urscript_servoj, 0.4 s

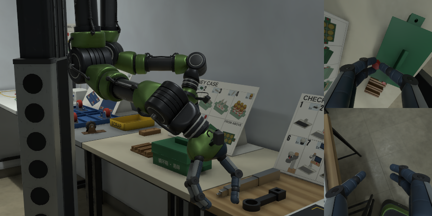R joints 48 -5 91 39 -53 80, 425 -552 151, 22 -47 -86, -90 -43 0, 53, tips 0 -36 146, 12 35 147, -12 34 147. L joints -8 -10 100 31 -103 70, 372 142 138, 6 10 -99, -52 -84 -12, 4, tips 0 10 143, 12 -11 146, -12 -10 146. Torso joints 788. Base. Camera 350 -1375 507, -5 98 -19, 100 5 0
servoj([0.8399, -0.0848, 1.5895, 0.6856, -0.9228, 1.3961]) # right
rq_move(148) # right
set_thumb([0.000, -0.036, 0.146]) # right
set_index([0.012, 0.035, 0.147]) # right
set_middle([-0.012, 0.034, 0.147]) # right
servoj([-0.1326, -0.1670, 1.7448, 0.5376, -1.8042, 1.2161]) # left
rq_move(248) # left
set_thumb([0.000, 0.010, 0.143]) # left
set_index([0.012, -0.011, 0.146]) # left
set_middle([-0.012, -0.010, 0.146]) # left
set_torso([0.788])
set_base([0.000, 0.000, 0.0000])

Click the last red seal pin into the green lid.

servoj([0.8413, -0.0855, 1.5904, 0.6873, -0.9240, 1.3945]) # right
rq_move(147) # right
set_middle([-0.012, 0.035, 0.147]) # right
servoj([-0.4181, 0.0343, 1.5052, 0.5142, -1.7733, 1.1750]) # left
rq_move(255) # left
set_thumb([0.000, -0.012, 0.131]) # left
set_index([0.012, 0.012, 0.133]) # left
set_middle([-0.012, 0.013, 0.134]) # left
set_base([0.000, 0.000, -0.0001])
